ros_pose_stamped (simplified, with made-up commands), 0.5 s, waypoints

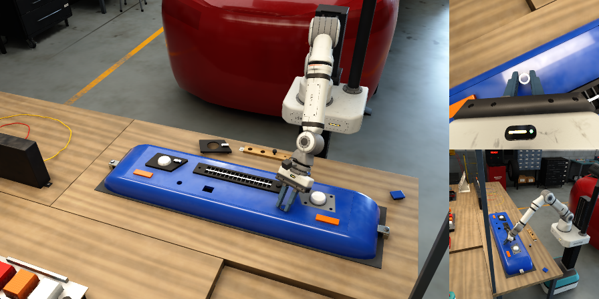R 741 35 91, 53 -20 -82, -35 -94 0, 22. Base. Camera 1667 212 1060, -73 -30 -62, -36 93 -2
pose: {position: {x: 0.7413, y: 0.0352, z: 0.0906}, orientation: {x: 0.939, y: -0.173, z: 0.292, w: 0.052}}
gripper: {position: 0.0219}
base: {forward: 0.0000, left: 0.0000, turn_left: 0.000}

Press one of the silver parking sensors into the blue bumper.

pose: {position: {x: 0.7416, y: 0.0352, z: 0.0943}, orientation: {x: 0.941, y: -0.170, z: 0.289, w: 0.051}}
gripper: {position: 0.0101}
base: {forward: 0.0000, left: -0.0001, turn_left: -0.001}
